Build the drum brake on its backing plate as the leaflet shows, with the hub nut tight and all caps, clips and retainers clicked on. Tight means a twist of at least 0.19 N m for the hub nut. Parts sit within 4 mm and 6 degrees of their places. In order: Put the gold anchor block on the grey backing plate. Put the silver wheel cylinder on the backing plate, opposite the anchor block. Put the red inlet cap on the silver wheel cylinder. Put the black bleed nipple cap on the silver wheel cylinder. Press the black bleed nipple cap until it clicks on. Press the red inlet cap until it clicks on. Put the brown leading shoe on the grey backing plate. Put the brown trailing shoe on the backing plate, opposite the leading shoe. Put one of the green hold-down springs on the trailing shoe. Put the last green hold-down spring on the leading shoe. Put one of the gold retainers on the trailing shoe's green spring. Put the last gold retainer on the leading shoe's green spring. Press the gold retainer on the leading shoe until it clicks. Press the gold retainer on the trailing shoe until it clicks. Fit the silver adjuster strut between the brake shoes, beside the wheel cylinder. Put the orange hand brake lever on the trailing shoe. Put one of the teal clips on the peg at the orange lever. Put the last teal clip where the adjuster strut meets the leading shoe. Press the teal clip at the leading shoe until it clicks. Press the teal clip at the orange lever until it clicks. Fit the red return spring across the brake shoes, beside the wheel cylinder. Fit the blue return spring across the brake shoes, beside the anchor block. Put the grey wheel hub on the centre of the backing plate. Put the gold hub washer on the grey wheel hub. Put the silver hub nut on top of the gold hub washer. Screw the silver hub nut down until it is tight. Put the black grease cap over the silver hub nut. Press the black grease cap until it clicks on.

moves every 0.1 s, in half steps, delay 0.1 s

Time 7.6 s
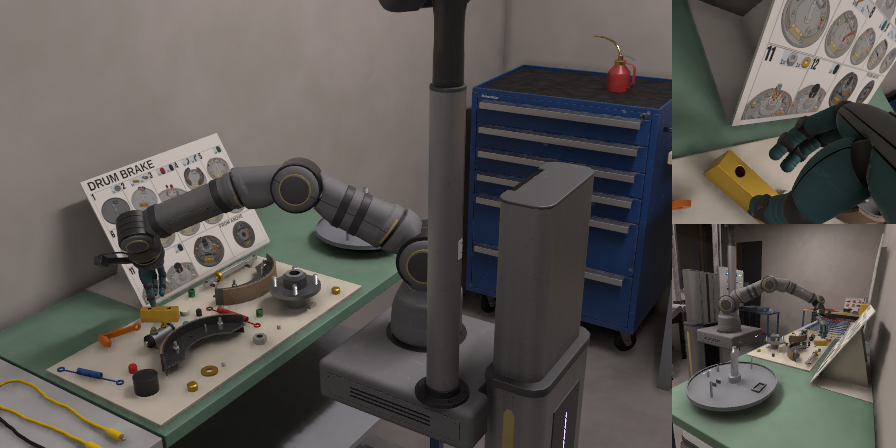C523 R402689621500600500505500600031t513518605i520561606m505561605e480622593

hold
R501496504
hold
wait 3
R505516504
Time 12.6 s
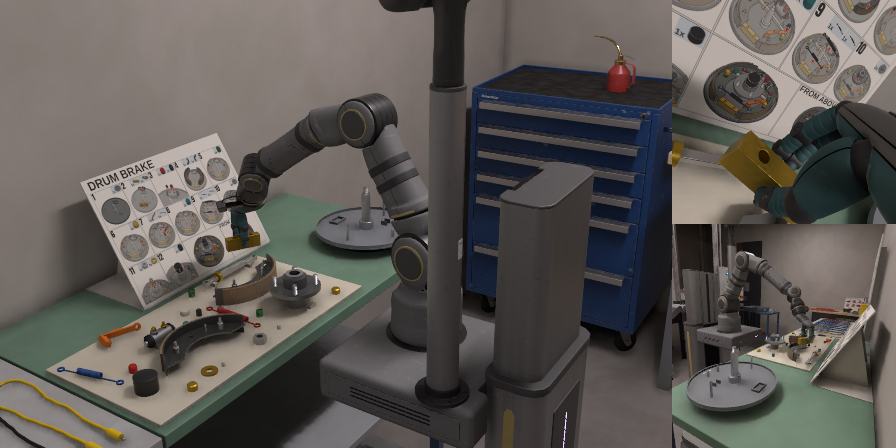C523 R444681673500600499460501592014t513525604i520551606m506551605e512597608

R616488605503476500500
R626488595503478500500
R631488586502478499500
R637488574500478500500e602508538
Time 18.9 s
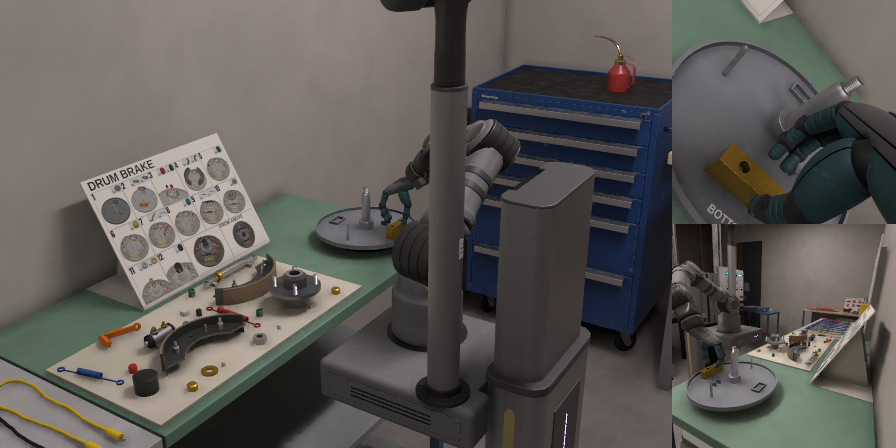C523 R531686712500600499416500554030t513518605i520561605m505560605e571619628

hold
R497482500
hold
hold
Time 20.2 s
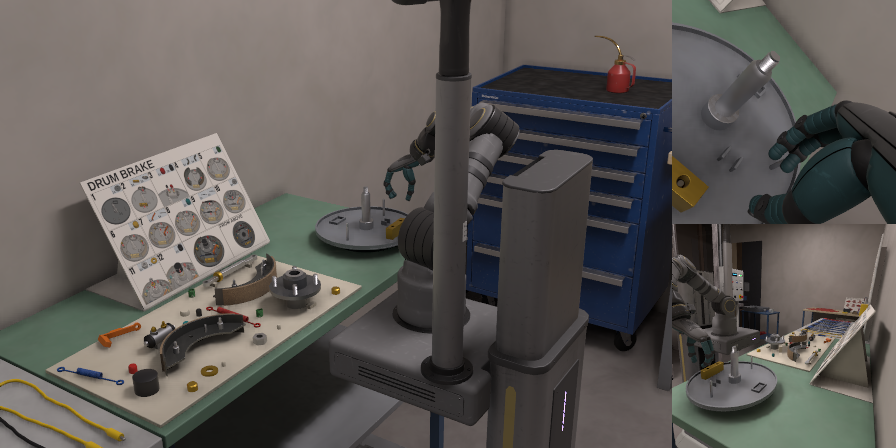C523 R536679732500600499416500554030t513518605i520561605m505560605e574615646

B509480500
hold
hold
hold
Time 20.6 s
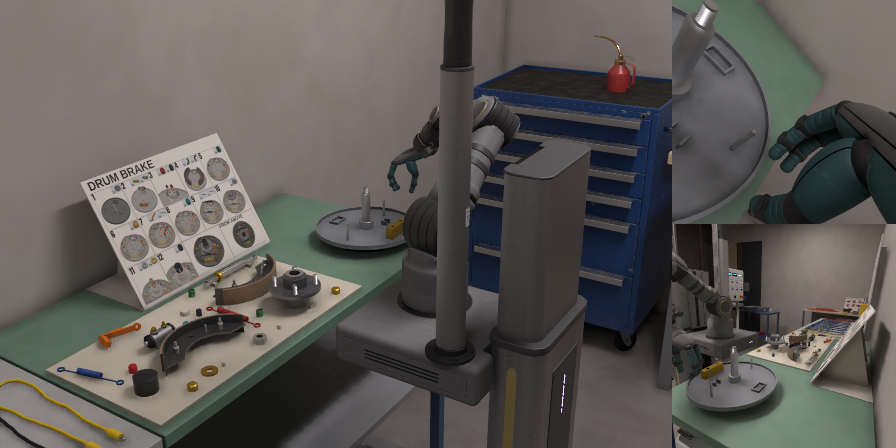C523 R538679742500600499416500554030t513518605i520561605m505560605e576615656

hold
hold
hold
R476480475499500498500t500497500i500503500m500503500
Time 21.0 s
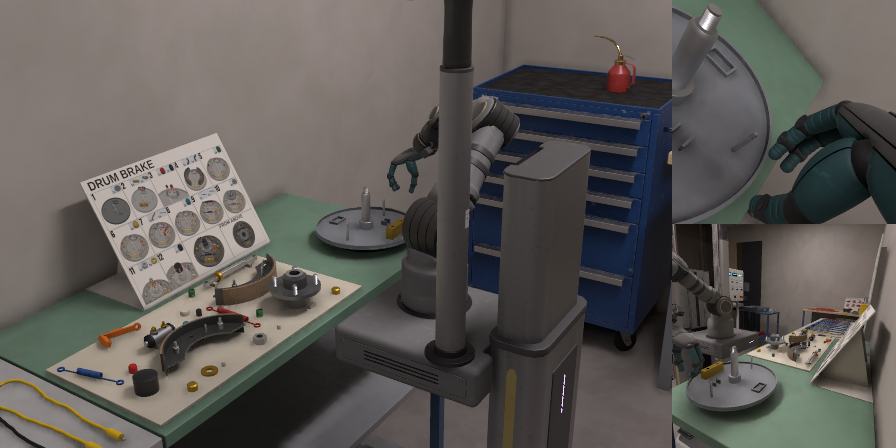C523 R538679742500600499416500554030t513518605i520561605m505560605e576615656

R454460452498500497500t500496500i500505500m500505500
R430438428
R414430417496500495500
R396432426495500494500
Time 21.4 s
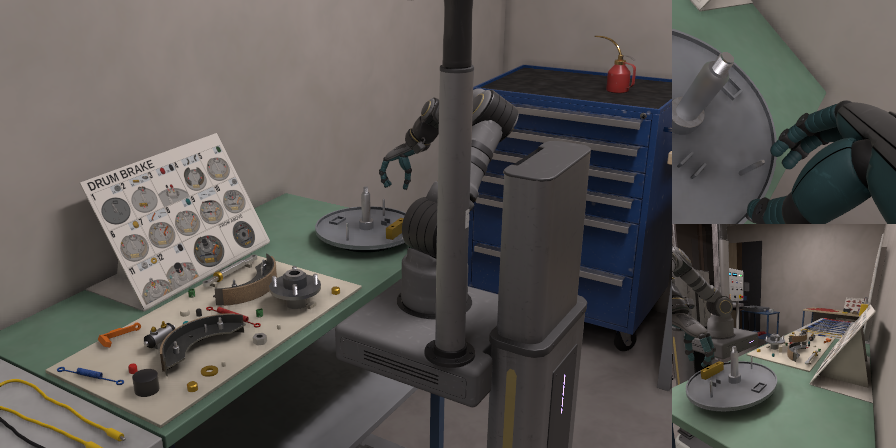C523 R531673735501600499416502554038t513514605i521565605m505565605e574610652

R378442442494502492500
R362460457494500492500
R352480467494502492500
R349496464494500492500
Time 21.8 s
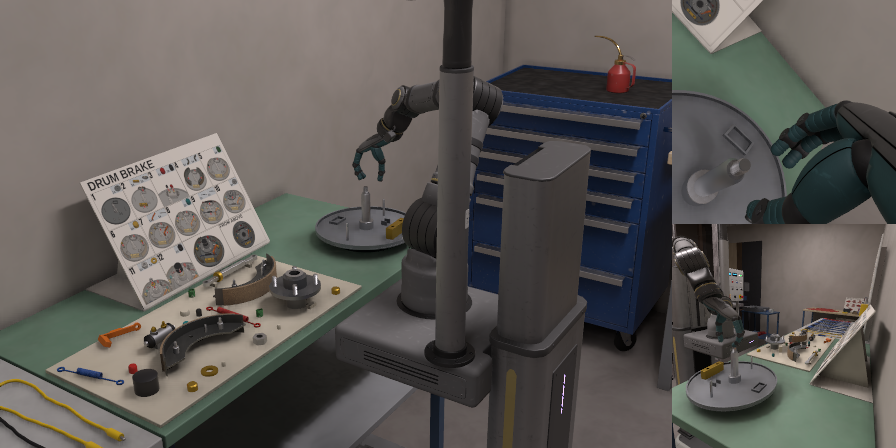C523 R514665726505600496416506554039t513514605i521565605m505565605e565600646

R348508460495500494500
R351514450497500492500
R353516443498500494500
R357516435498500494500
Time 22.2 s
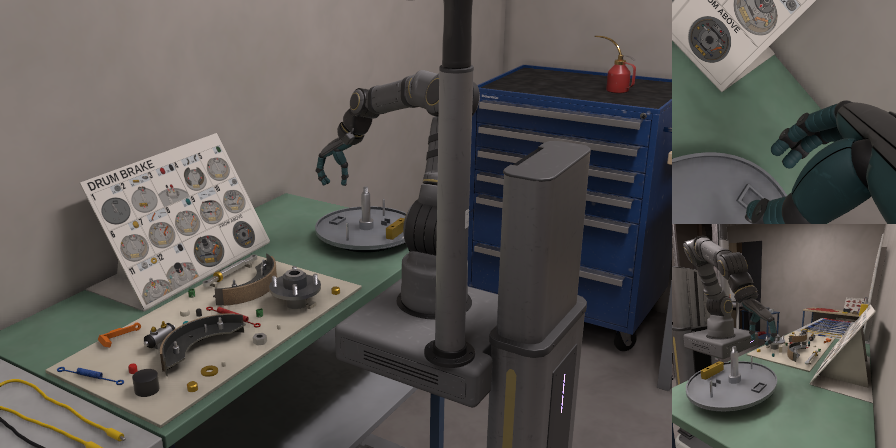C523 R492666720509599493417511554039t513514605i521565605m505565605e554598648

R361516427496500495500e435498504
R367516418496502495500e437498500
R371516410496502495500
R378516402
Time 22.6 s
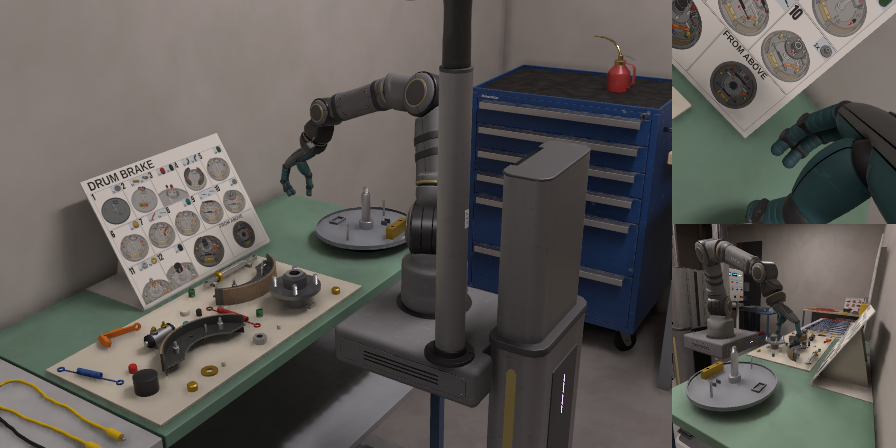C523 R471668709512599492417515554039t513514605i521565605m505565605e544598649

R383514396498500497500
R391514390498500497500
R397514382496500495500
R407514378
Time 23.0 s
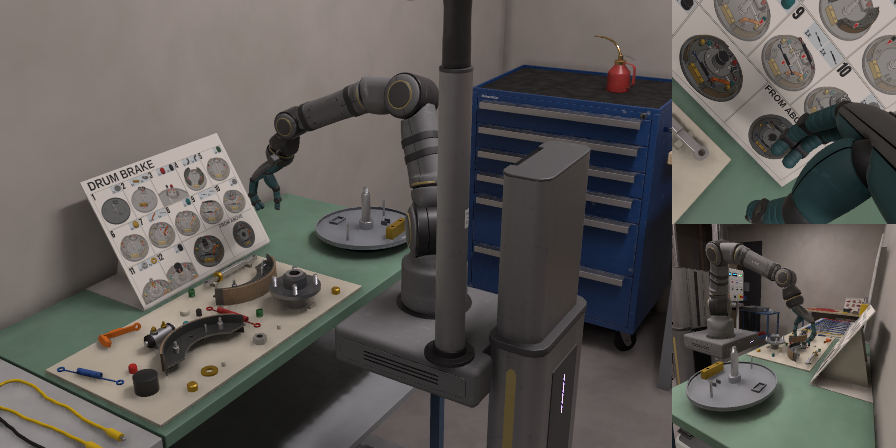C523 R453671694514599490418517554039t513514605i521565605m505565605e534597647

R413514373498500494500
R419514368
R427514362496500495500e453502475
R438516359496500495500e458502474
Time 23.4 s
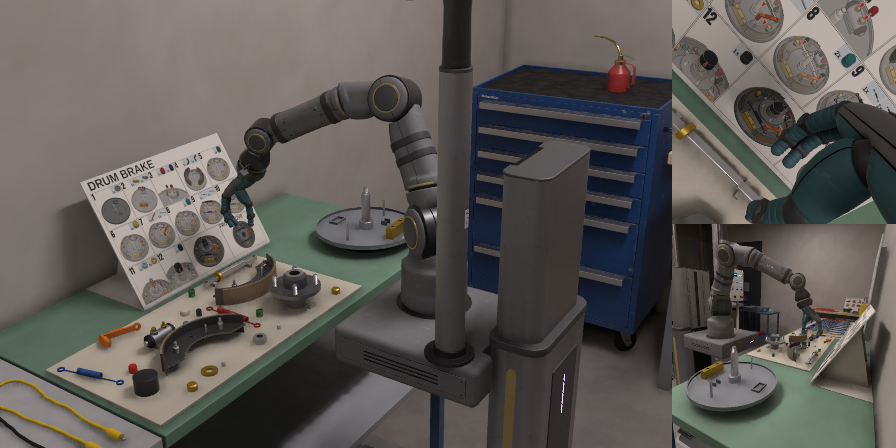C523 R440673675517598489418520554039t513514605i521565605m505565605e526597643

R445516356496500495500
R454518354496500495500
R461518351495502494500
R472518348495502494500
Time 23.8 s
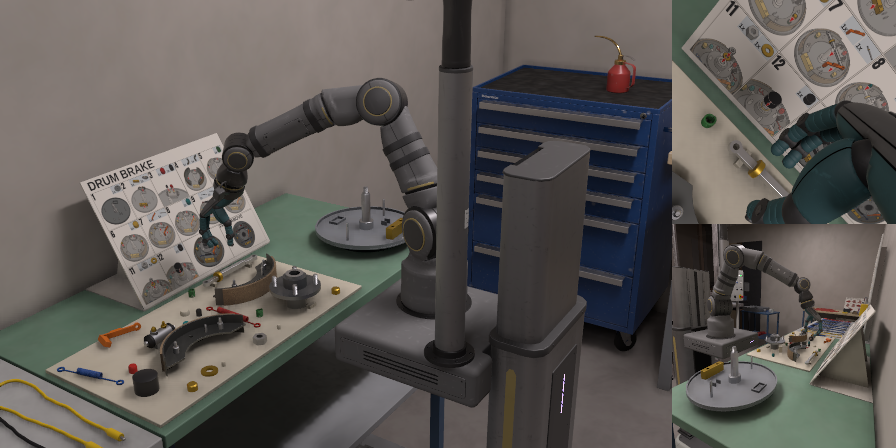C523 R432676653519597487419523554039t513514605i521565605m505565605e520597639

R479520347495502494500
R480520349495500494500
R475522353495500494500
R456522360494500492500
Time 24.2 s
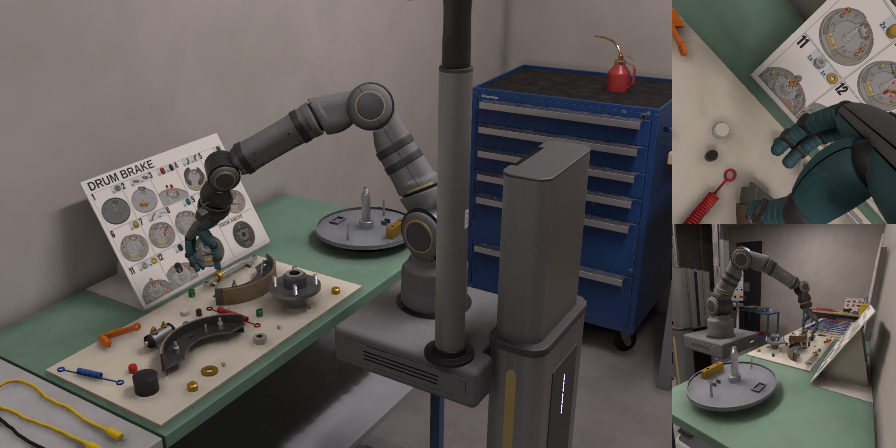C523 R428679630522596485420527554039t513514605i521565605m505565605e514598633

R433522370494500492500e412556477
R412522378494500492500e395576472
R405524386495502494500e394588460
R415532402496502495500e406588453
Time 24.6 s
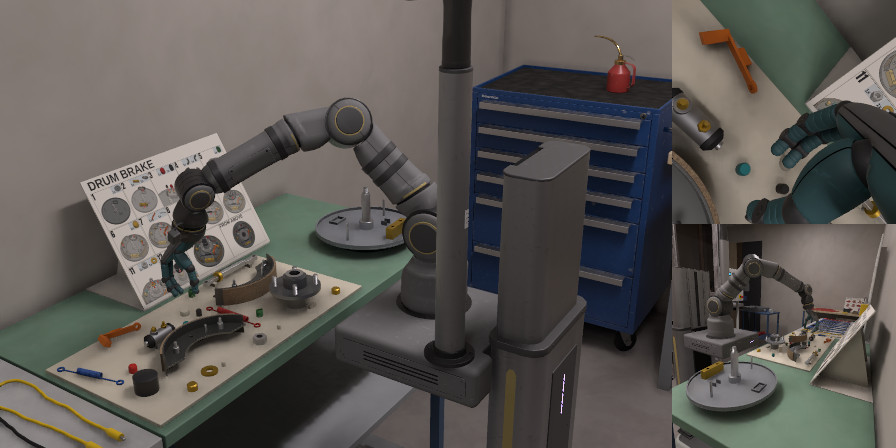C523 R418682610527595482422532553039t513514605i521565605m505565605e502604629

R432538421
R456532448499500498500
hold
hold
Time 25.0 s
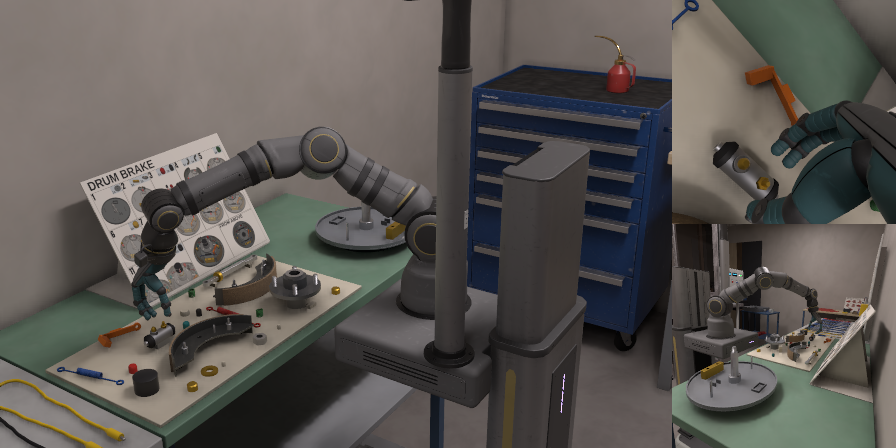C523 R408687598529594481423535554039t513514605i521565605m505565605e489617622

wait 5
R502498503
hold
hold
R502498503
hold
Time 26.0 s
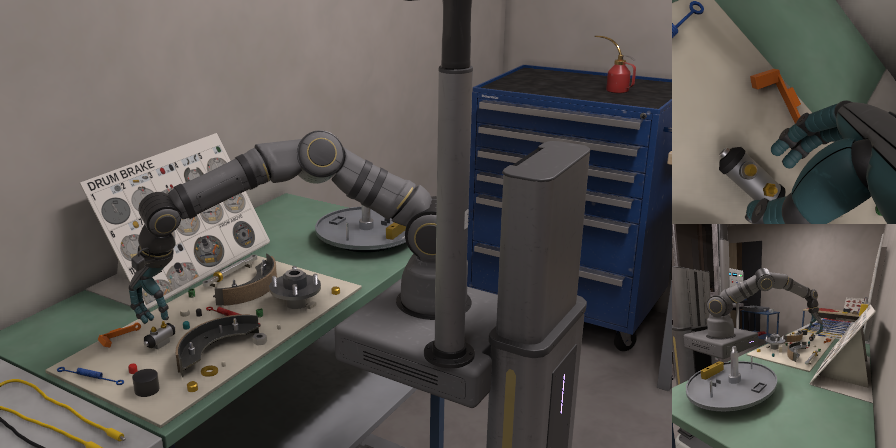C523 R407687597529594481423534553039t513514605i521565605m505565605e488618621

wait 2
R502516503
R504534502500498500500
R504548502
R504550502
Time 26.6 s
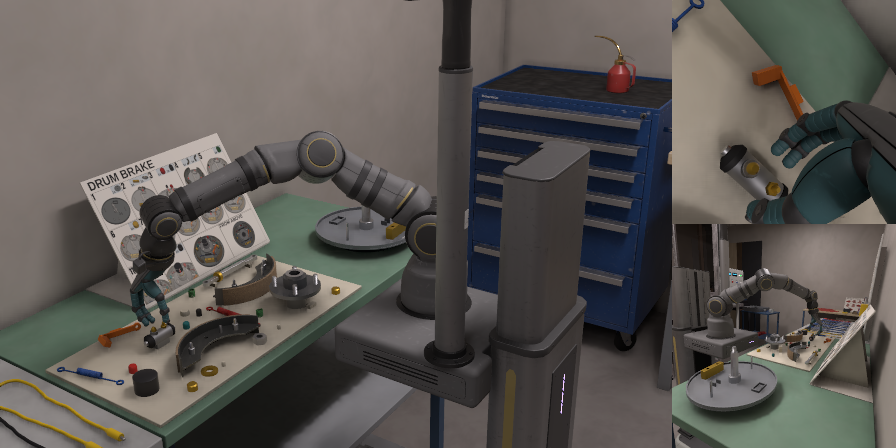C523 R408690597529594481423534553039t513514605i521565605m505565605e488619622

R504544502
R501536502
R501524502
hold
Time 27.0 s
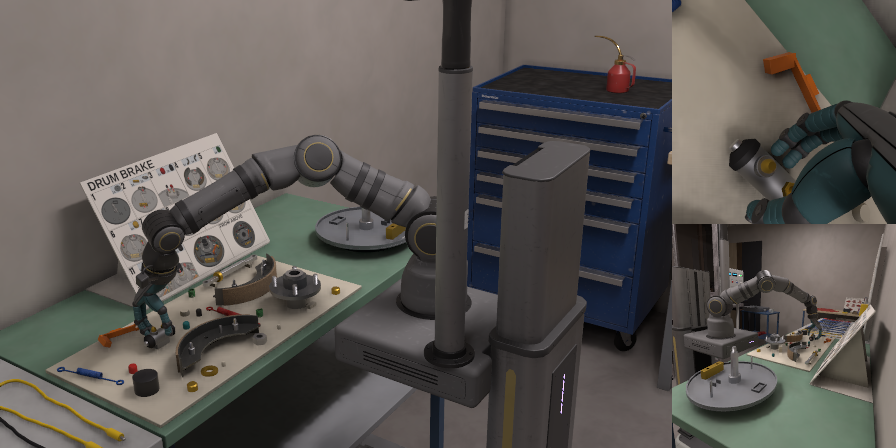C523 R408697597529594481422535553039t513514605i521565605m505565605e487620622

hold
hold
hold
Rt500504500i499497500m500497500
Rt500507500i499495500m500495500
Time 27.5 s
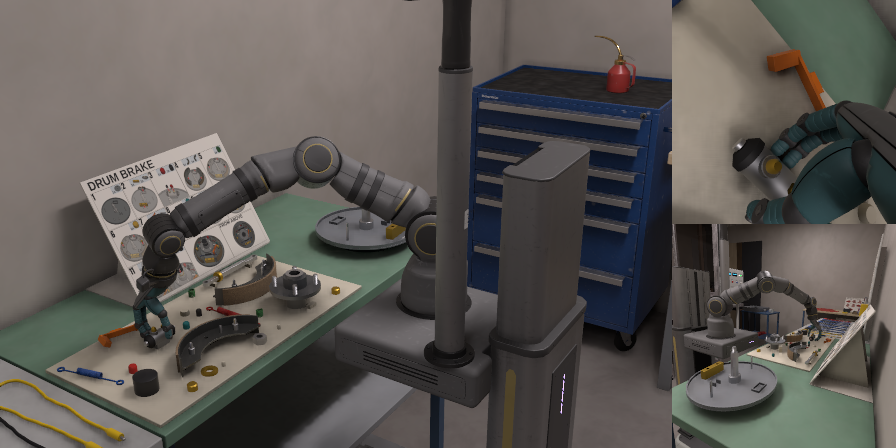C523 R408698597529594481422534553039t513514605i520565605m505565605e487621622

hold
Rt500505500i500496500m500495500
Rt500505500i500496500m500495500
Rt500504500i500496500m500495500
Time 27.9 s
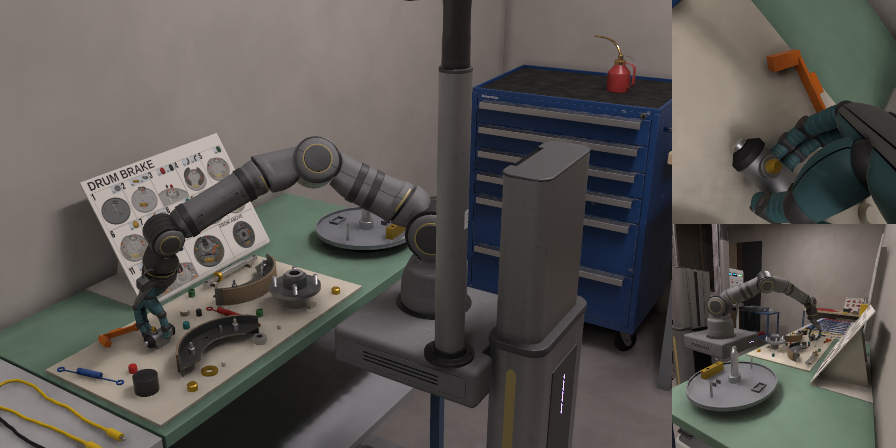C523 R408698597529594481422534553027t513521605i520560605m505560605e487621622

Rt500505500i500496500m500495500
Rt500499500i500496500m500495500
Ri500496501m500500499
Rt500505499i500499500m500498499
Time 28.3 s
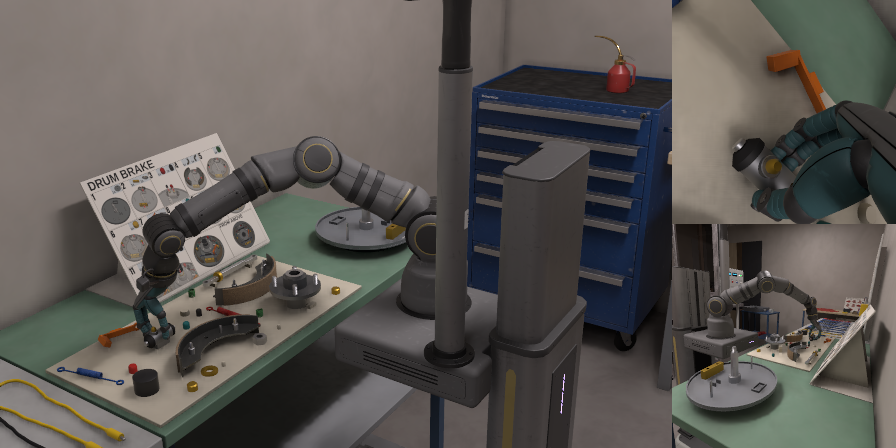C523 R408698597529594481422534553022t513522605i520556605m505556606e487621622

Rt501512497i500499499m500497498
Rt501516496i500497498m500494498
Ri499496498
Ri499495499
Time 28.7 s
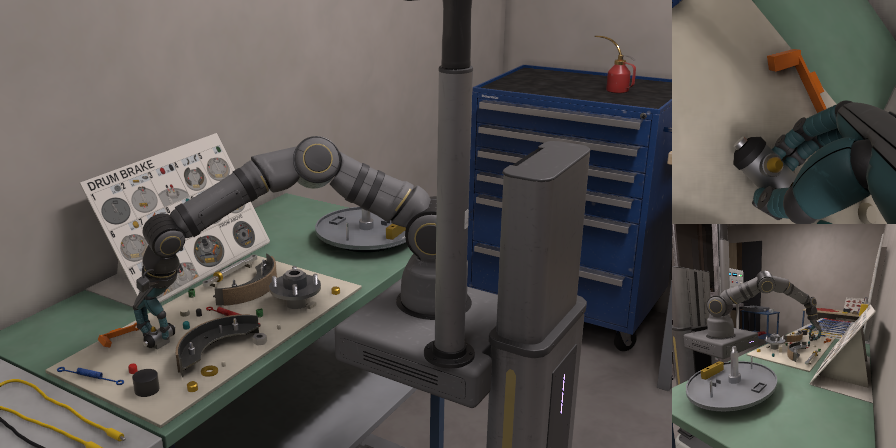C523 R408698597529594481422534553020t513524604i520557605m505556605e487621622

Rm500493498
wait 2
R502470506500502500500
R507444512500506500500
R521434534500520500500
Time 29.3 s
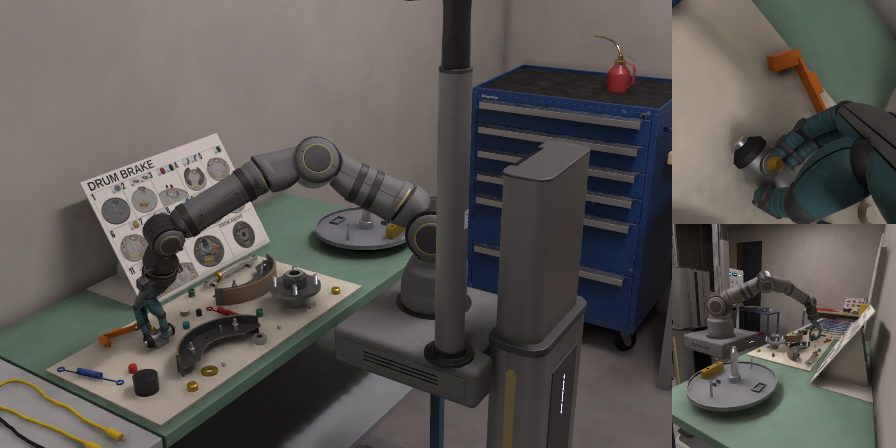C523 R408698597529594481422534553019t513524605i520557605m506556605e487621622

R535442556500534500500
R547458575500546500500
R553470583500550500500e546450530
R556476586500552500500
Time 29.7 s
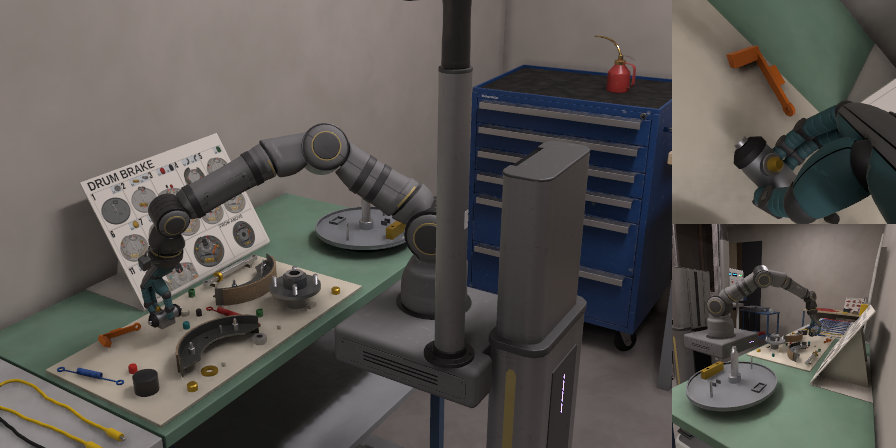C523 R412689603526594477430534563019t513525605i520557605m506556605e492614624

R557480587500554500500
R557480587500554500500
R557482587499554498500
R557482587500554497500
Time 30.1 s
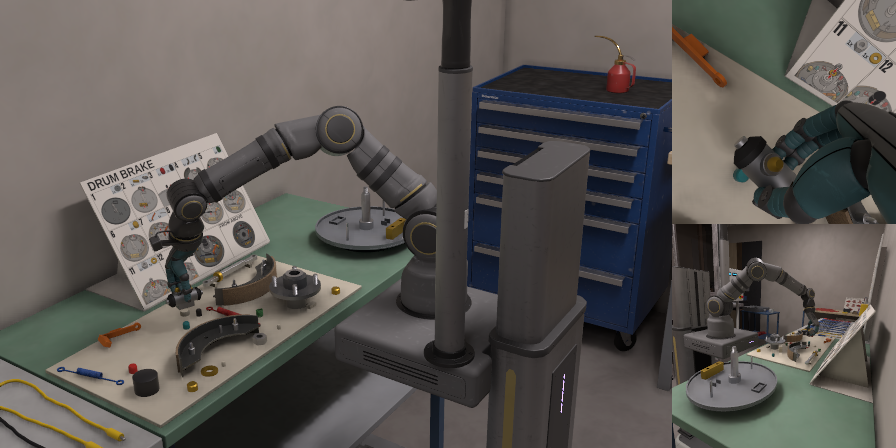C523 R420686616518594471449534579019t513525605i520557605m506556605e499607628

R557482587500554497500
R557482587502556499500
R556482586500554500500
R556482586500554500500
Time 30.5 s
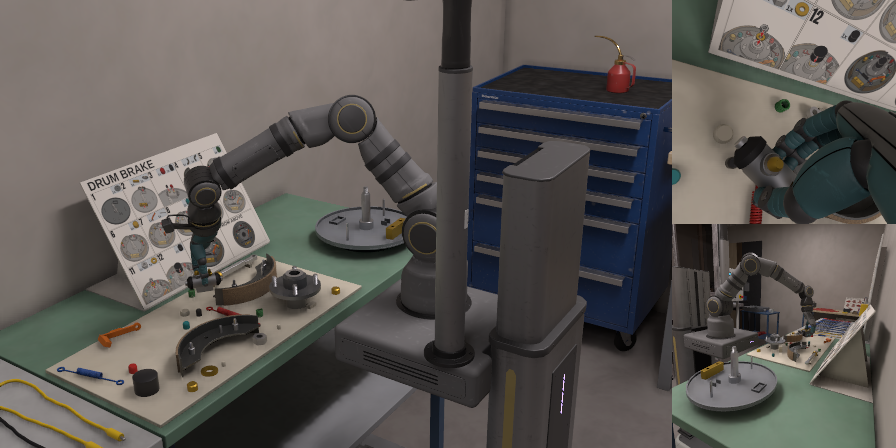C523 R428684629510594467474535590019t513525605i520557605m506556605e505602629

R556484586500554500500
R556488586500554500500
R556492586499554498500
R557496585499554498500
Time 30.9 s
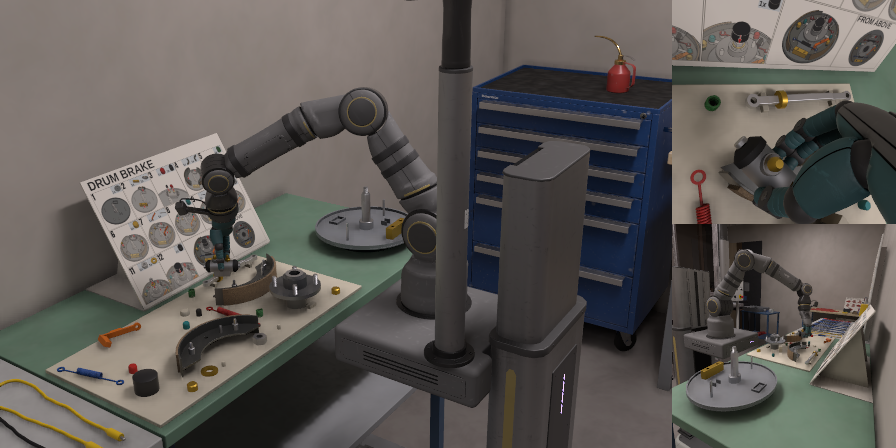C523 R436681641500594465500535594019t513525605i520557605m506556605e511599630

R556496586500554497500
R557498585502554499500e521494517
R557498585502554499500
R557498585500554500500
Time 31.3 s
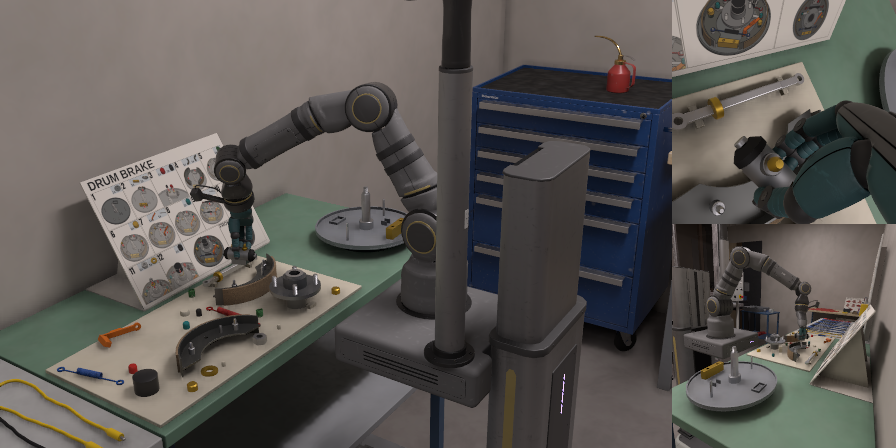C523 R444681654491594466526535590019t513525605i520557605m506556605e514597631

R557498585500554500500
R556498583500554500500
R556498586500554500500
R554498584500554500500
